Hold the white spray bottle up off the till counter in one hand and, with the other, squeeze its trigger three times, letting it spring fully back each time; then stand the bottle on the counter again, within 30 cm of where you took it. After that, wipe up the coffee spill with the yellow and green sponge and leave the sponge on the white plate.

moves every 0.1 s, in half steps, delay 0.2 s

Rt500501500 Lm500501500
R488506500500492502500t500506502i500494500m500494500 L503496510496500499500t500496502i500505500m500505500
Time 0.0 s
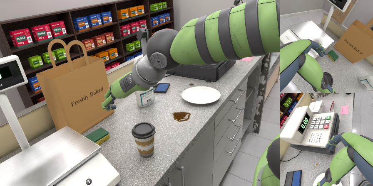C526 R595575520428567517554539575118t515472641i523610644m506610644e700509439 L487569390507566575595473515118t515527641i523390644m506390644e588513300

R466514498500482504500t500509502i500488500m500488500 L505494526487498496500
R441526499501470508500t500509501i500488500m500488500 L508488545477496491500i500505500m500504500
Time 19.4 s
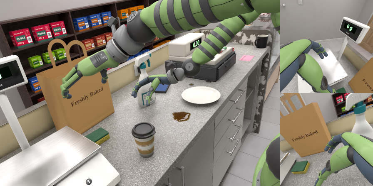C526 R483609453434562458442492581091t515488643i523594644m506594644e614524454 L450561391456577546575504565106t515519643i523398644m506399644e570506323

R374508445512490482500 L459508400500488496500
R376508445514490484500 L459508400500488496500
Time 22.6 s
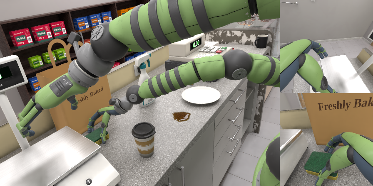C526 R438634431454580461431495572077t515495644i524587644m506587644e574568420 L437565362456580541568500574106t515519643i523398644m506399644e568506322

Rt499512502i500488500m500488500
Rt500508501i499495499m500497499
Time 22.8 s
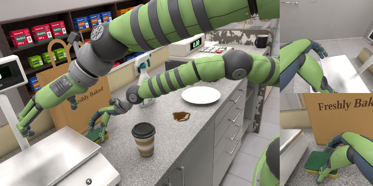C526 R438634431454580461431495572065t516501645i524581644m506581644e574568420 L437565362456580541568500574106t515519643i523398644m506399644e568506322

Rt500523503i498487497m500493498
Rt501538501i498478494m499487496
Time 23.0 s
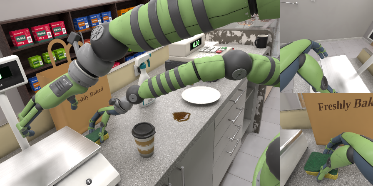C526 R438634431453580461431495572056t515505646i524576644m506577644e574568420 L437565362456580541568500574106t515519643i523398644m506399644e568506322

Rt501541500i498476493m499485496
Rt502535497i498480494m500485496
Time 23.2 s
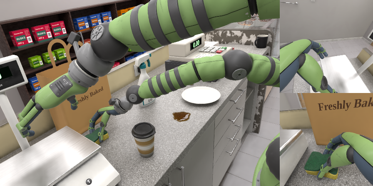C526 R438634431453580461431495572040t515517648i522569642m506574643e574568420 L437565362456580541568500574106t515519643i523398644m506399644e568506322

Rt501524498i499485497m500487498
Rt501515498i499489498m500490499
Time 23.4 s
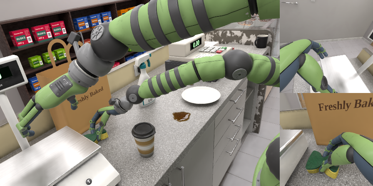C526 R438633431453580461431495572024t515527648i522563641m506569642e574568420 L437565362456580541568500574106t515519643i523398644m506399644e568506322

Rt501507499i500492499m500492499
Rt500503499i500495499m500493499
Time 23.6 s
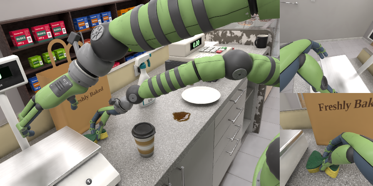C526 R438633431453580461431495572022t515527648i523562642m506567643e574568420 L437565362456580541568500574106t515519643i523398644m506399644e568506322

Rt500503500i500496500m500494499
R504502500t500503500i499497500
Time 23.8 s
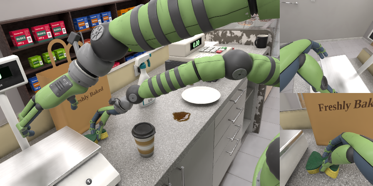C526 R437633431453580461431494572027t515523647i523563643m507567644e574568420 L437565362456580541568500574106t515519643i523398644m506399644e568506322

R506498499t500503500i499497500m499495499
R515472504t500503500i499497499
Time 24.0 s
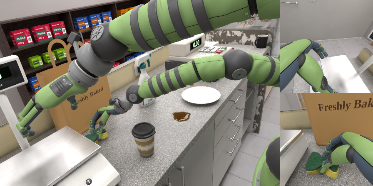C526 R437633431453580462431494572031t515520647i523564644m507567644e574568420 L437565362456580541568500574106t515519643i523398644m506399644e568506322

R528448511t500503500i500497499
R558444525
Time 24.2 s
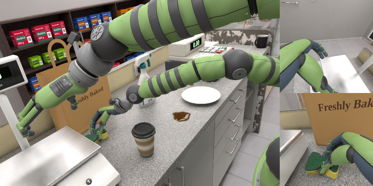C526 R438633431453580462431495572033t515518647i523565644m506568645e574566420 L437565362456580541568500574106t515519643i523398644m506399644e568506322

R592460539t500503500
R615482548
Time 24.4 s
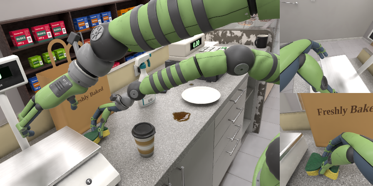C526 R441627433453580461431495572034t515517646i523565644m506568645e577560421 L437565362456580541568500574106t515519643i523398644m506399644e569506322

R623494551
R625498551
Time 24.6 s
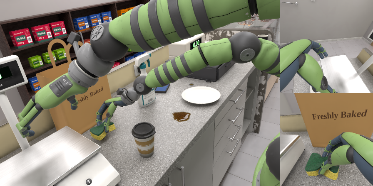C526 R451625437453580462431494572035t515516646i523565644m506568645e583548425 L437565362456580541568500574106t515519643i523398644m506399644e569506322

R625500551i500497499
R625500551
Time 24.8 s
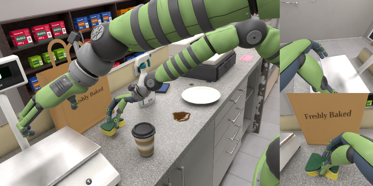C526 R462625442453579462431494572035t514516646i523565644m506568645e590540432 L437565362456580541568500574106t515519643i523398644m506399644e568506322

R625500551
R626500553
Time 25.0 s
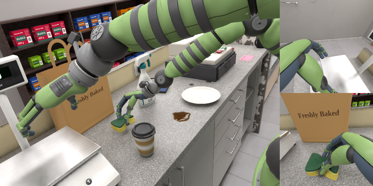C526 R472626446453579462431494572036t514516646i524565644m506568645e597533439 L437565362456580541568500574106t515519643i523398644m506399644e568506322

R626500553
R626500553
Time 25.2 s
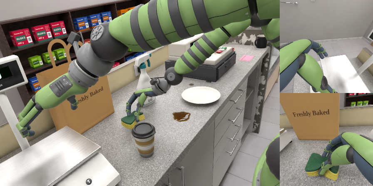C526 R483626451453580462431494572036t514516646i524565644m506568645e605528447 L437565362456580541568500574106t515519643i523398644m506399644e568506322

R625500551
R623500551
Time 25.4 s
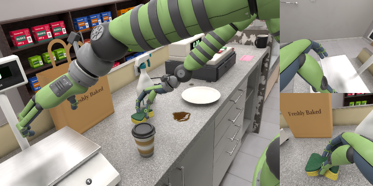C526 R494626455453580462431494572036t514516646i524565644m506568645e613524454 L437565362456580541568500574106t515519643i523398644m506399644e568506322

R621502551
R608514545
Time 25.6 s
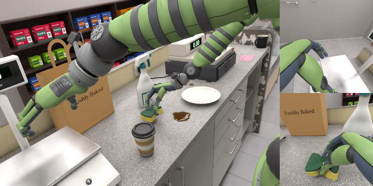C526 R505626460453580462431494572036t514516646i524565644m506568645e621522460 L437565362456580541568500574106t515519643i523398644m506399644e568506322

R589530537
R555544523
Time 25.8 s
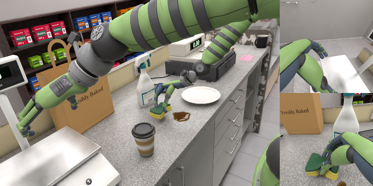C526 R515627464453580462431494572036t514516646i524565644m506568645e629520465 L437565362456580541568500574106t515519643i523398644m506399644e568506322

R528548511
R508534503
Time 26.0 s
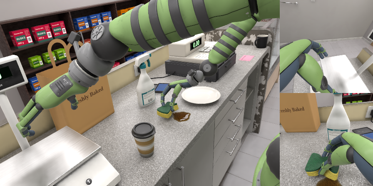C526 R521631467453580462431494572036t514516646i524565644m506568645e632521469 L437565362456580541568500574106t515519643i523398644m506399644e568506322

hold
R504508500500500498500t500504500
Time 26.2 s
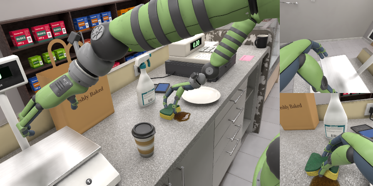C526 R522634467453580462431494572036t515516646i524566644m506568645e631523472 L437565362456580541568500574106t515519643i523398644m506399644e568506322

hold
hold
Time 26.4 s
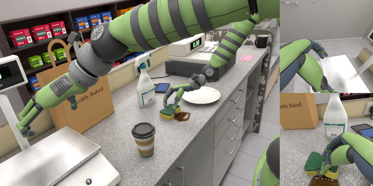C526 R522634467453580462431494572037t516516646i524566644m506568645e631523472 L437565362456580541568500574106t515519643i523398644m506399644e568506322

R518504484
R532504468
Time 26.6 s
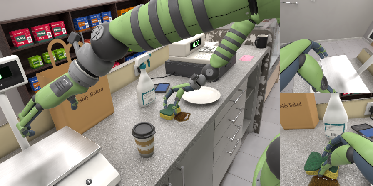C526 R522634467453580462431494572037t516515646i524566644m506568645e630523472 L437565362456580541568500574106t515519643i523398644m506399644e568506322

R545504454
R548504450
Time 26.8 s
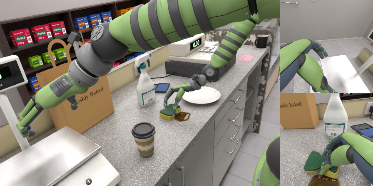C526 R524634465453580462431494572037t516516647i524567644m506568645e631522471 L437565362456580541568500574106t515519643i523398644m506399644e568506322

R550504447
R550504449
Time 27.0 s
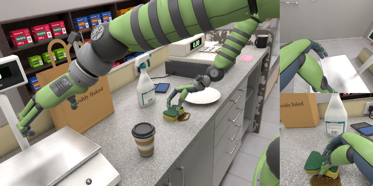C526 R528634461453580462431494572037t516516647i524567644m506568645e633520469 L437565362456580541568500574106t515519643i523398644m506399644e568506322

R553506453
R554506461
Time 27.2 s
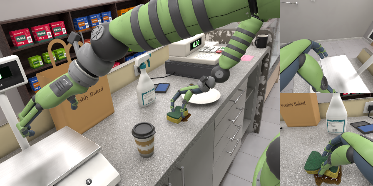C526 R532634457453580462431494572037t516516647i524567644m506568645e634518467 L437565362456580541568500574106t515519643i523398644m506399644e568506322

R555504487
R550504512
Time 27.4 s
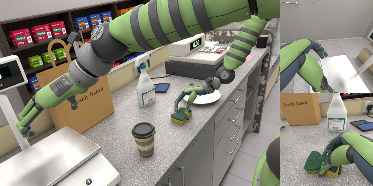C526 R536635454453580462431494572037t516516647i524567644m506568645e636517466 L437565362456580541568500574106t515519643i523398644m506399644e568506322

R527504537
R500504550
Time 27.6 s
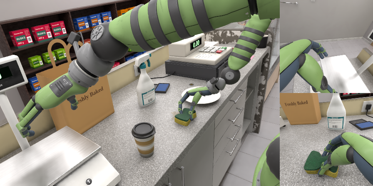C526 R540635454453580462431494572037t516515647i524567644m506568645e639516466 L437565362456580541568500574106t515519643i523398644m506399644e568506322

R477504555
R465504555m500496499
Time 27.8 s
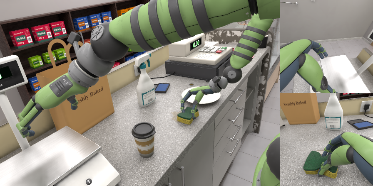C526 R541635458454580462431494572037t516515647i524567644m506567645e641517468 L437565362456580541568500574106t515519643i523398644m506399644e568506322

R456502552500502498500
R454502550
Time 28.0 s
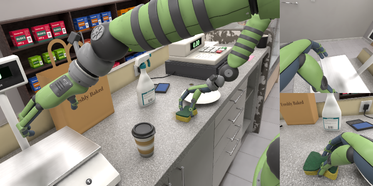C526 R538635462454580461431495572037t517514646i524566644m506567645e640518471 L437565362456580541568500574106t515519643i523398644m506399644e568506322

R454502550
R457504546
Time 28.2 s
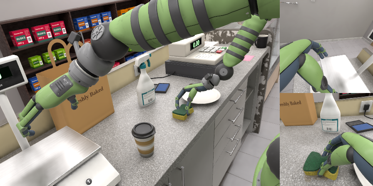C526 R534635466454580461431495572037t516514646i524566644m506567645e638520472 L437565362456580541568500574106t515519643i523398644m506399644e568506322

R472502534
R486502518
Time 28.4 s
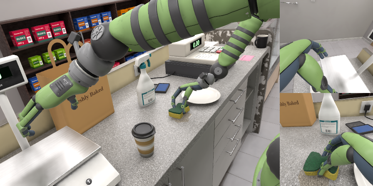C526 R530635471454580461431496572037t516514646i524566644m506567645e637522474 L437565362456580541568500574106t515519643i523398644m506399644e568506322

hold
hold
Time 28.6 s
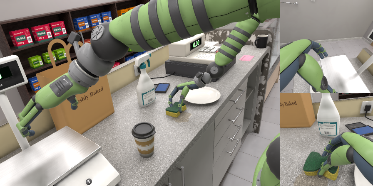C526 R528635472454580461431496572037t516514646i524566644m506567645e636522475 L437565362456580541568500574106t515519643i523398644m506399644e568506322

hold
R502472502
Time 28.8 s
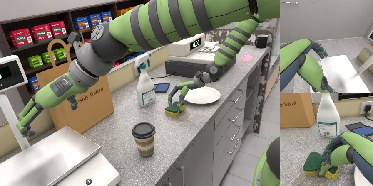C526 R528635473454580462431495572037t516514646i524566644m506567645e636522475 L437565362456580541568500574106t515519643i523398644m506399644e568506322

R509440507500500502500
R533424524
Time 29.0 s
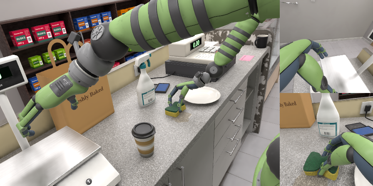C526 R528634473454580462431496572037t516514646i524566644m506567645e637522475 L437565362456580541567500574106t515519643i523398644m506399644e568506322

R562428541
R586454560
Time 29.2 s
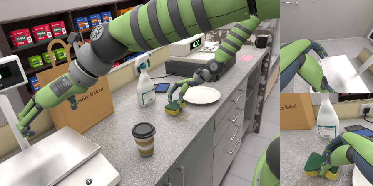C526 R530627474454580462431495572037t515515646i524566644m506568645e642519473 L437565362456580541568500574106t515519643i523398644m506399644e568506322

R597476568e604498525
R599492570e596504526
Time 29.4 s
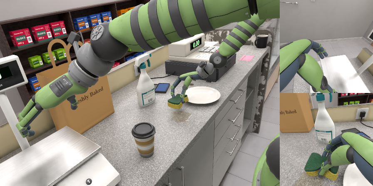C526 R537622479453580462431495572037t515515646i524566644m506568645e652517474 L437565362456580541568500574106t515519643i523398644m506399644e568506322

R595498567e591506521
R593502565e585510520
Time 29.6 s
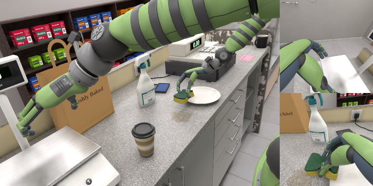C526 R545622485453580462431495573037t515515646i524566644m506568645e660518476 L437565362456580541568500574106t515519643i523398644m506399644e568506322

R591506563e581514518
R580518557e563516518
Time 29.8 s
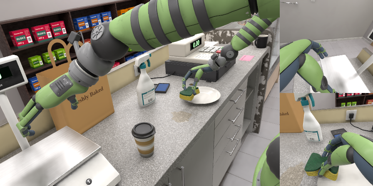C526 R553622491453580462431495573037t515515646i524566644m506568645e668518478 L437565362456580541568500574106t515519643i523398644m506399644e568506322

R564536542
R542550527
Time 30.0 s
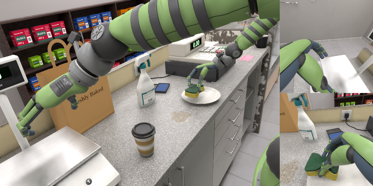C526 R561623496453580462432495573037t515515646i524566644m506568645e674519479 L437565362456580541568500574106t515519643i523398644m506399644e568506322

R524556513
R511544507
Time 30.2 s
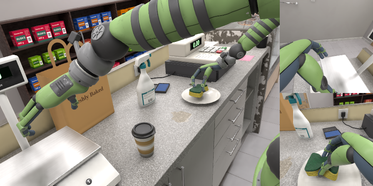C526 R565627499453580462431495572037t515515646i524566644m506568645e676521481 L437565362456580541568500574106t515519643i523398644m506399644e568506322

R504526501
hold
